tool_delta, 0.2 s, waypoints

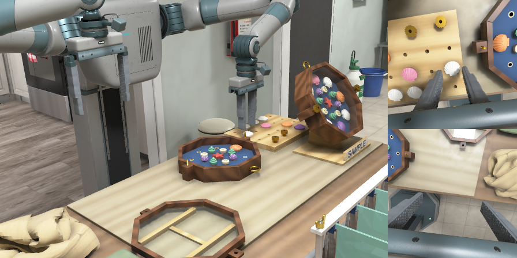R -240 300 1041, 0 100 0, -70 0 -72, 128. L 155 494 1386, 0 100 0, -69 0 -72, 42. Base. Camera 566, -2 34 94, 100 5 0

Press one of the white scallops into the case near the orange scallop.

R500500500500500500500 L499500520500500500500 B500500500
